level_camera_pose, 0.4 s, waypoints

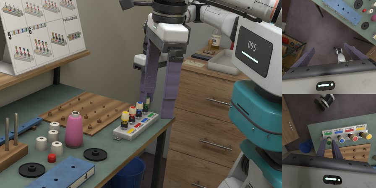R 86 614 1569, 0 100 0, -68 0 -73, 24. L 73 354 908, 0 100 0, -23 0 97, 128. Camera 696, 4 36 93, 99 -11 0
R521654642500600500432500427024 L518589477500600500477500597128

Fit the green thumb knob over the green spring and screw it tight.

R521654642500600500400500507000 L518588477
